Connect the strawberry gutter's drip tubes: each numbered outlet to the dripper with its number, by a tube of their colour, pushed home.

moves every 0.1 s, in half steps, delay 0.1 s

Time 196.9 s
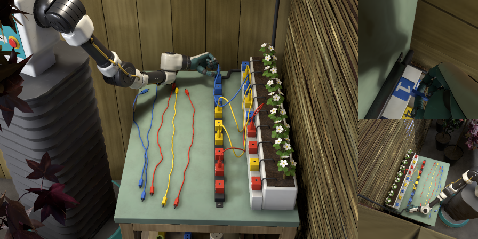C540 R533795669583527452550500587000t516538606i518560609m506545563r489543556l478542551e436752613

R494512498t502511494i502488493
R496506500t501500500i500499500
R496500500t500498500i500502500
R493494501498500499500t501495502i500504500
R484482506t500491501i499508499m500499503r500499502l500499501
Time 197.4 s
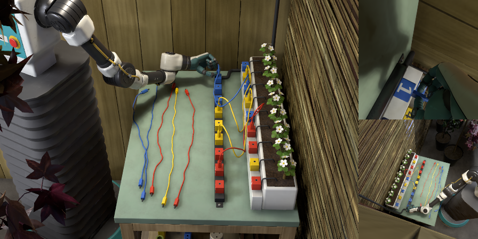C540 R532795670583528452550501587003t516535606i518562609m506545563r489543556l478542551e435753613

R470474515500500500500m500499506r500498506l501498505
R449466524499504506500t501495500i500503499m500498507r500499504l501499503
R433460524496508514500t501498500m500500506r501497504l501498503
R419458511495514528500i500499500m500500505r500499504l501498503
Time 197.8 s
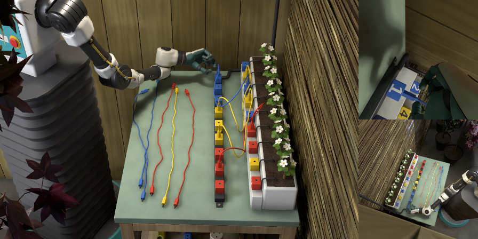C540 R524790673581531450552503585013t517528607i517567608m506543571r490541561l478540555e428755614

R419460491491516542500r500499505
R426460470486508553500r500500502
R442460453481496555500r500500502l500500501
R464450432477484553500l500500501
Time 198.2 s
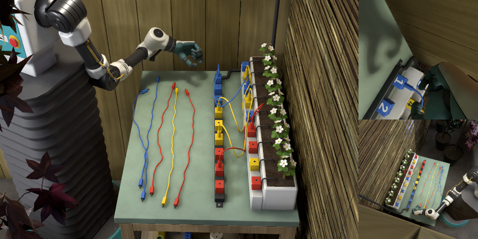C540 R509783669565550443551528582013t517527607i517567608m506543574r490540565l479538558e419757614

R485440418475474548500
R501434400477466544500l500501501
R509438393478462541500
R503450395480466542500
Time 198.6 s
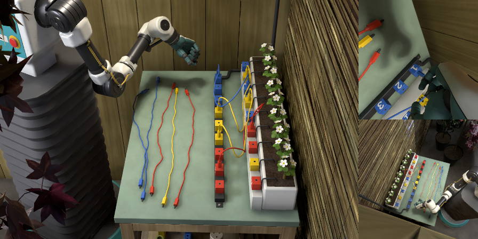C540 R508773651560560448520552583013t517527607i517567608m506543574r490540566l478539559e431757599

R496464403479470543500
R485480409478474547500
R478494410476476551500
R469508410475478554500
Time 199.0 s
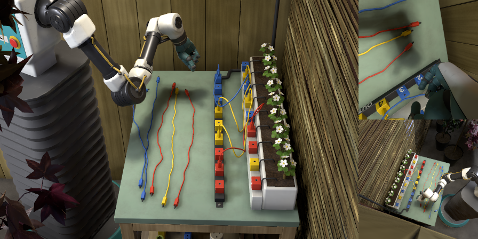C540 R505769632551571450485564575013t517527607i517567608m506543574r490540566l478539559e452745575

R465516413476480555500
R467524414478482558500
R473528415482484558500
R483526428488488549500
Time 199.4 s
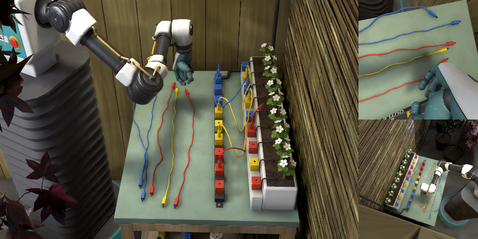C540 R497775615530578445450562560013t517527607i517567608m506543574r490540566l478539559e467721556

R492518449494492534500
R497510472498496521500
R498502488499500508500
hold
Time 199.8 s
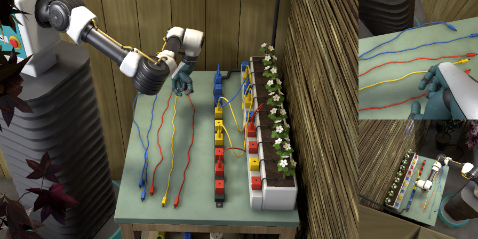C540 R496778608519581444437554556013t517527607i517567608m506543574r490540566l478539559e470712553

hold
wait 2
R499498502
R501500503
hold
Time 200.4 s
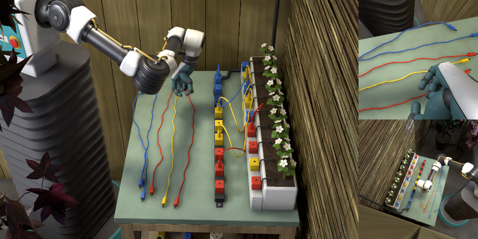C540 R496778608519580444438554557013t517527607i517567608m506543574r490540566l478539559e470713553

hold
hold
B499500499
B495497496
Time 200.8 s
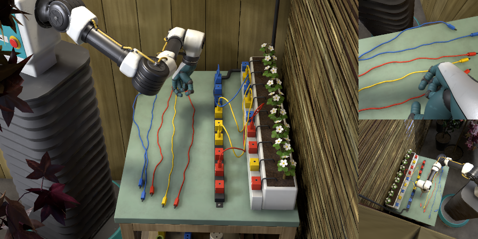C540 R496778608519580444438554557013t517527607i517567608m506543574r490540566l478539559e470713553

R497498501 B489492490
B481487484
R499498493 B475483479
B469480474
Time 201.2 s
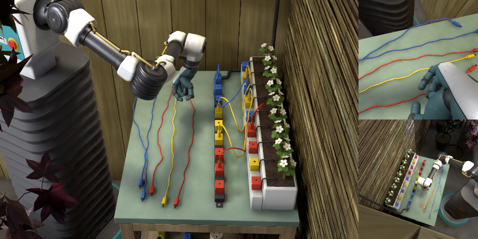C540 R497779595516580443440554559013t517527607i517567608m506543574r490540566l478539559e468713541

B465478471
B463477469
B464477469
B466478470
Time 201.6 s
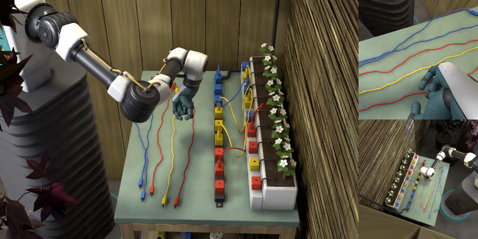C540 R495778566511580442446554564013t517527607i517567608m506543574r490540566l478539559e462714515

B469480474
B473483478
B480487483
B487492488
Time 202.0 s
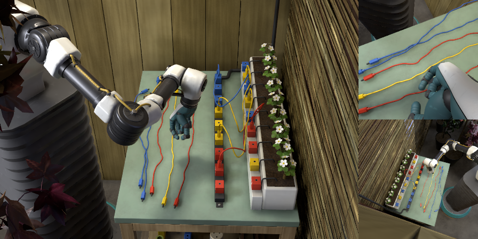C540 R492778543508581441450554568013t517527607i517567608m506543574r490540566l478539559e456714496

hold
hold
hold
hold
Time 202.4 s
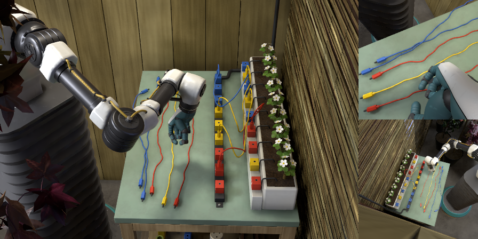C540 R492778542507580441451554568013t517527607i517567608m506543574r490540566l478539559e455714494

hold
hold
hold
hold
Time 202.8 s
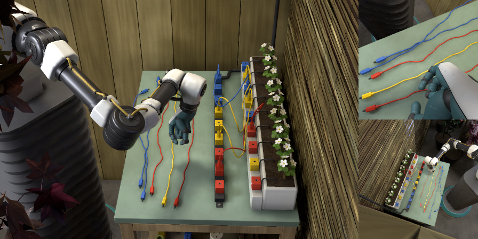C540 R492778541507580441451554568013t517527607i517567608m506543574r490540566l478539559e455714493

hold
hold
R491496492501496506500
R484498478503490515500
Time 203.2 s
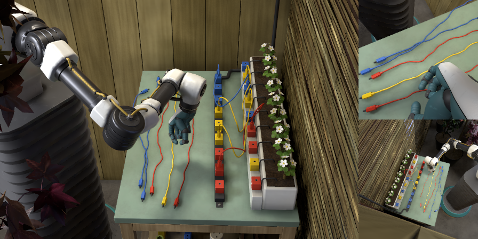C540 R491778541506581441449553568013t517527607i517567608m506543574r490540566l478539559e455712493

R479510455510482529500
R479524434519476539500
R491538414528476541500
R509546406536480536500
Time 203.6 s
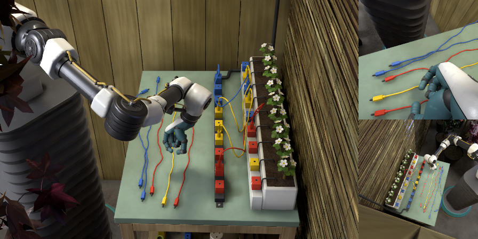C540 R487783529495587451430532563013t517527607i517567608m506543574r490540566l478539559e459699490

R523554409538486526500
R525558417537490520500
R517554438527494516500
R508544463518498512500
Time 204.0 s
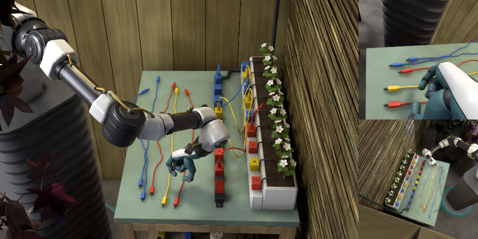C540 R492795513484595473422505563013t517527607i517567608m506543574r490540566l478539559e455711492

R500526488507498507500
R498508498502498502500
hold
hold
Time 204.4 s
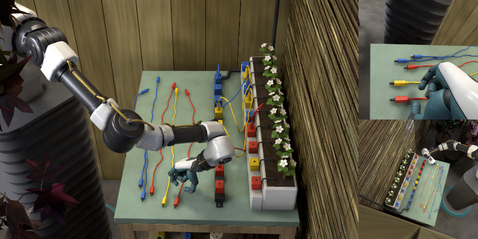C540 R492799511481595476422500562013t517527607i517567608m506543574r490540566l478539559e454718495

hold
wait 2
R495494503
hold
hold
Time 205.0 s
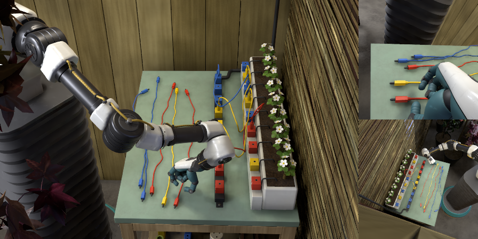C540 R492799511481595476422500562013t517527607i517567608m506543574r490540566l478539559e454717495

hold
R495508497
R490522490500502500500
R483538482
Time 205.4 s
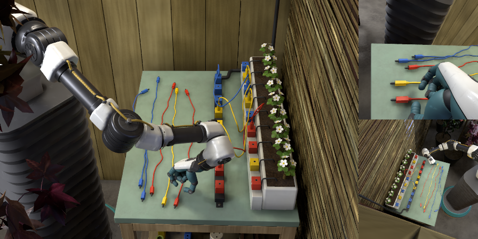C540 R491801510480595476422500563013t517527607i517567608m506543574r490540566l478539559e453719495

R480548478
R483548484
R489538494
R494524499
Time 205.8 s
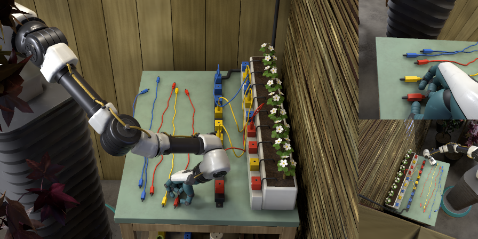C540 R489810507480595476422500563013t517527607i517567608m506543574r490540566l478539559e451726499

R496512501
R498502502
hold
hold
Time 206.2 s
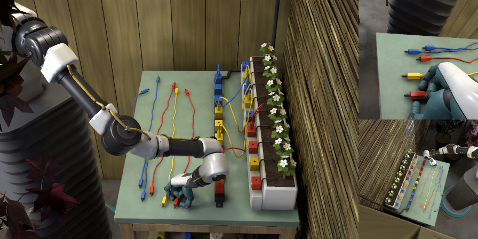C540 R488813507481595476422500563013t517527607i517567608m506543574r490540566l478539559e451728501

Rt500505500i501495500
hold
Ri501495500
Ri500495500
Ri500495500
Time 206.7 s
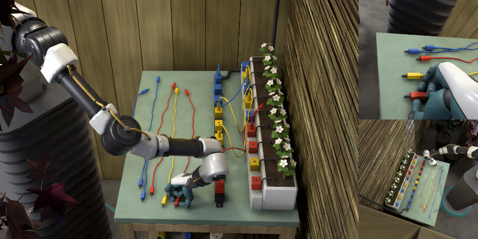C540 R489813507481595476422500563006t518532607i518562608m506543574r490540566l478539559e451728501

Rt500505497i501493496m500500499r500500499l501500499
R498498502t501514491i503486490m500500497r500500497l501500497
Rt503518489i504484488m500500497
Rt502512494i502490495m500500497r500500497l501501497
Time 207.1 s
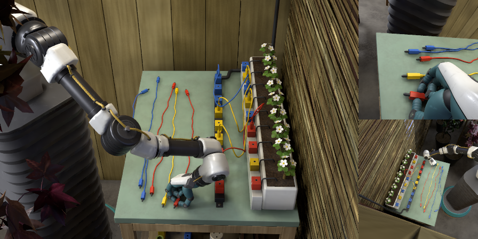C540 R488813507481595476422500563002t518534605i520557606m506543572r490540564l479539557e451728502

R498490502t501509496i501491497m500500497r500500497
R498486502t500508497i501492498m500500497r500500497l500501498
R499476504t500508496m500500497r500500497l500500498
R501466506t500509495m500500497r500500497l500500498
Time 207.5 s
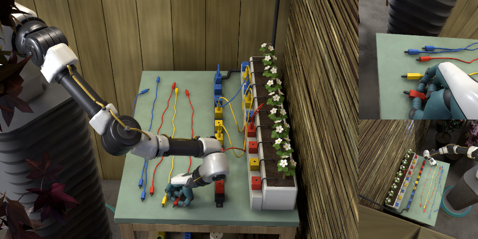C540 R488812507480595476422500563002t519534606i520557607m507543568r490540561l479540554e451727500

R506452511t500511494i500490495m500500497r500501497l500501498
R511444517
R511448517i502490496m500501498r500501498l500501498
R505462513
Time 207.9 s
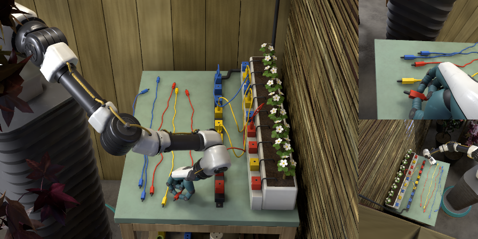C540 R490803509481595476422500563001t518534606i518557607m507544564r490541558l478541552e453719495

R500478508
Rm500501499r500501499
hold
hold
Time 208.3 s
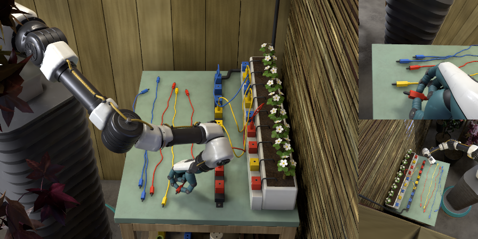C540 R491800510481595476422500563002t518534606i519557608m507545563r490542556l478541551e454717494

R504484491496502497500
R513472476489504492500
R528460461475506483500
R537460457464508474500
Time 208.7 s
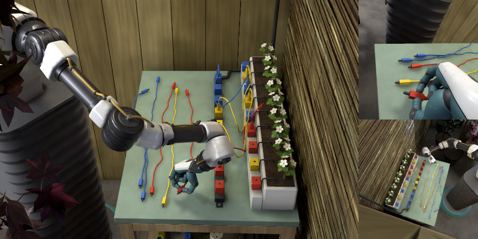C540 R494796505485594469424509564002t518534606i519557608m506545563r490542556l478541551e455710491

R548468463458510467500
R553478470455512460500
R559486481458514457500t501513493i501489494r499501500
R564486489461514451500t502515492i502487493
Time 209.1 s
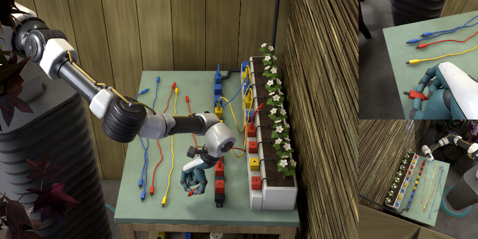C540 R506791498504582443437546562002t518534606i519557608m507545563r490542556l478541551e457701489

R566486497468516448500t502517490i503485491
R567482503474516446500t503519488i504483489
R569478512481516441500t503521487i504481488
R570474518486516440500t503523485i505480486
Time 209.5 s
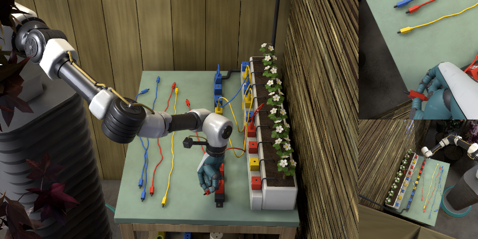C540 R520788497523565427466575556002t518535606i519556607m507545563r490543556l478541551e456702489

R568470526490516439500
R567466532496516438500
R564460538501514437500
R561458543507514436500
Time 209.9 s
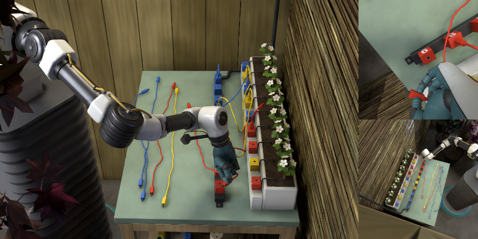C540 R535781503539549422507583555001t519535606i519557608m507545563r490543556l478541551e454708489

R554456546510512439500
R551452549512510439500
R546448552516508440500
R541448557519506439500
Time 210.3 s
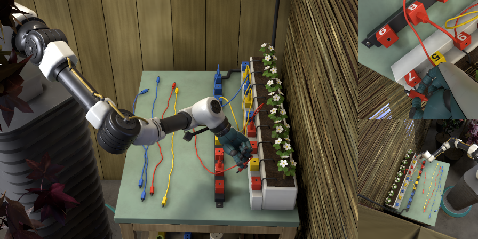C540 R546772512550537422543567560001t519535606i519557608m507545563r490543556l478541551e451716491

R537448561523504439500
R530450563524502442500t502523485i505478485
R524452570524498442500
R519460575526494442500
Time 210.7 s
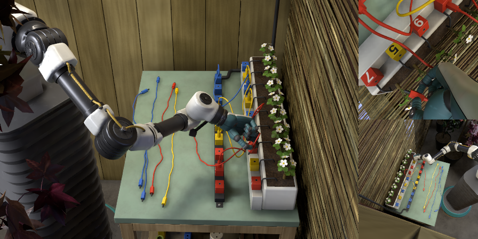C540 R553762525562527426565534567001t519535606i519556608m507545563r490543556l478541551e447726495

R513482586525490446500
R506508591524486454500
R498546587516484471500
R495570576509482484500
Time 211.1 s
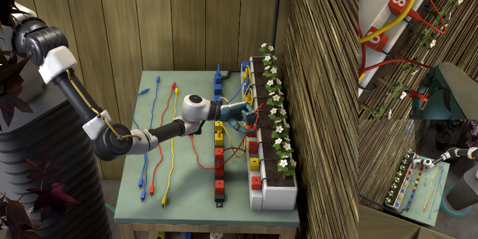C540 R556762542574518435565502576001t519535606i519556608m507545563r490543556l478541551e442740508

R492572551505486497500
R492556529502490502500
R496528511
Rt501520488i504481488r500501499l500501500
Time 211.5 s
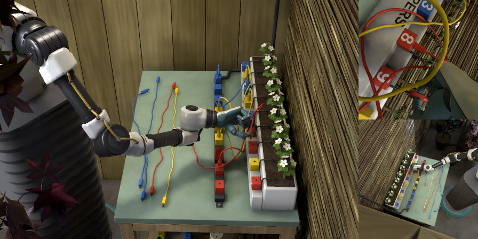C540 R555774550579518441560500580001t519535606i519556608m507545563r490543556l478541551e439745515

Rt501516491i503484491m500500498r500501498l500501499
Rt500511494i502488494
Rm500500499
Rm500500501r500500501l500500501
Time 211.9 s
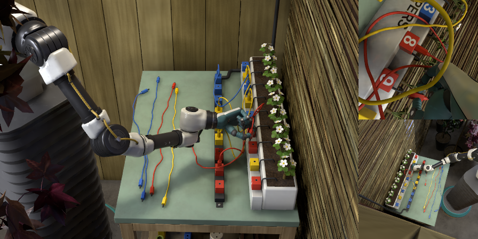C540 R555774550579519441560500580002t517534607i522556608m507545561r490543555l478542550e439745515

hold
R498496500
hold
hold
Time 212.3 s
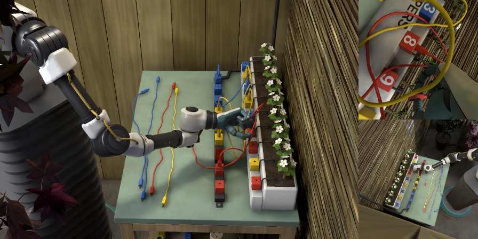C540 R555774549579518441560500580001t516534607i523555608m507545562r490543556l477542551e439745515

hold
hold
hold
hold
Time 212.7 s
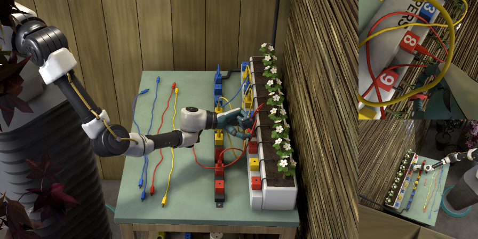C540 R555774549579518441560500580001t516534607i523555608m507545562r490543556l477543551e439745515

hold
hold
hold
hold
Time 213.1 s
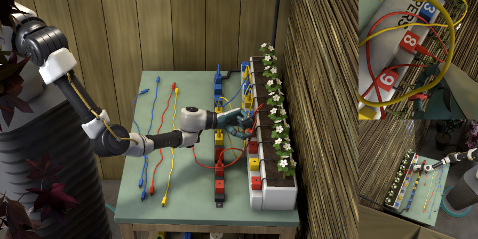C540 R555774549579518441560500580001t516534607i523555608m507545562r490543556l477543551e439745515

hold
hold
R500496500507500495500
R502496500518498491500
R507498497533498486500
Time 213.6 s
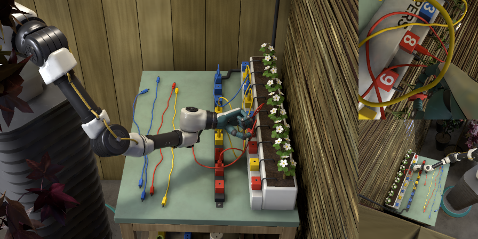C540 R555774549579519442560496580001t516534607i523555608m507545562r490543556l477543551e439745514

R509498498547496481500
R509500498551496478500
R506504499547496479500
R504510499533498486500
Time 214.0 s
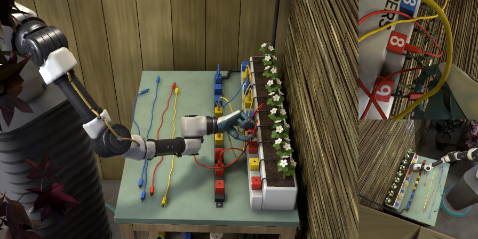C540 R557775549583525450555465576001t516534607i523555608m507545562r490543556l477543551e441743513

R502514500520498492500
R500516502
R500516502504500499500
R498510502
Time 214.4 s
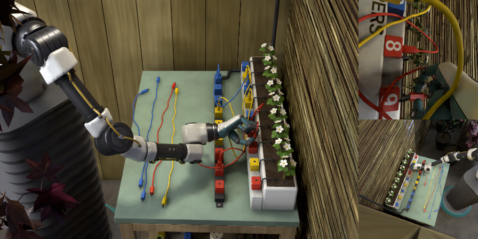C540 R558779549585526454552453571001t516534607i523555608m507545562r490543556l477543551e442744515

R498506500
hold
R498500502
R495502505
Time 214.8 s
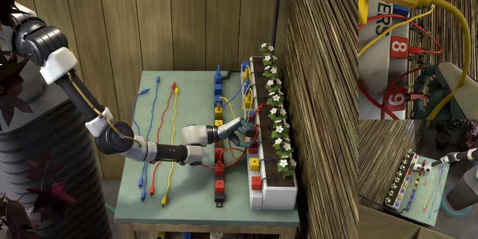C540 R558780549585527454553453571001t516534607i523555608m507545562r490543556l477543551e442744516

R493504505
R493502505t503513493i498488493
Rt504516491i498486491l501499500
Rt504518489i500484489
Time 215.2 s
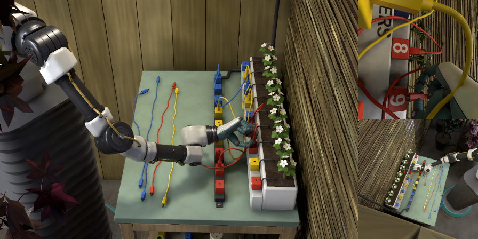C540 R557781549585527454553453571001t515534607i520556608m507545562r490543556l477542551e442744516

Rt506520487i503481487
Rt506522486i503480486
R498498502t506518489i503484489r500500499l500501500
R498500502498500500500t505519489i503483489
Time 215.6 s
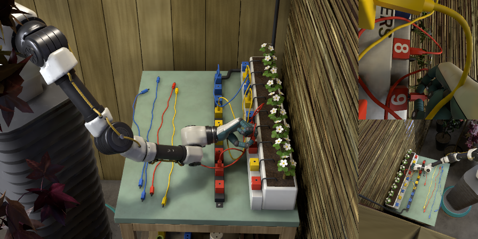C540 R557781549585527454553453571001t514535607i519555608m507545562r490543556l478542551e442744516

R498504502t506521487i504481487
R497512504496500501500t506523485i504479485l501500500
R498516502494500501500t507524484i505478484
R496520501494500501500
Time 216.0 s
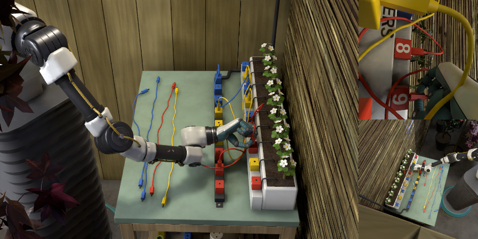C540 R557782549585526454553454572000t513535606i519555608m507545562r490543555l478543550e442745518

R496522499494500501500
R496520499
R496518499
hold
